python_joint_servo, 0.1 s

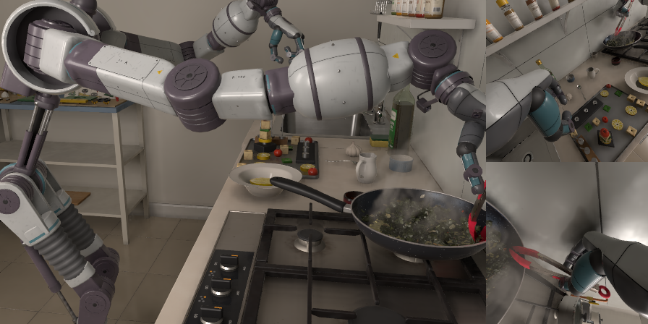R joints 96 45 -41 39 11 -70 0, 865 -840 209, -29 -59 -76, 89 -45 1, 22, tips 23 33 153, 28 77 154, 5 74 151. L joints 92 40 -46 102 76 -84 21, 741 103 294, -9 -14 -99, -82 57 0, 7, tips 24 -38 133, 26 -78 135, 9 -54 93. Torso joints 490. Base. Camera 355 -1470 480, 14 94 -32, 99 -15 0
right.servo_j([1.674, 0.786, -0.722, 0.689, 0.189, -1.229, 0.007])
right.gripper.move(0.022)
right.move_thumb(0.023, 0.033, 0.153)
right.move_index(0.028, 0.077, 0.154)
right.move_middle(0.005, 0.074, 0.151)
left.servo_j([1.609, 0.696, -0.807, 1.782, 1.330, -1.474, 0.369])
left.gripper.move(0.007)
left.move_thumb(0.024, -0.038, 0.133)
left.move_index(0.026, -0.078, 0.135)
left.move_middle(0.009, -0.054, 0.093)
torso.move(0.490)
base.move(0.000, 0.000, 0.000)

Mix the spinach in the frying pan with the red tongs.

right.servo_j([1.675, 0.784, -0.722, 0.687, 0.188, -1.228, 0.007])
right.gripper.move(0.008)
right.move_thumb(0.023, 0.068, 0.141)
right.move_index(0.029, 0.058, 0.147)
right.move_middle(0.007, 0.061, 0.145)
left.servo_j([1.608, 0.696, -0.807, 1.781, 1.330, -1.473, 0.368])
left.move_index(0.027, -0.078, 0.135)
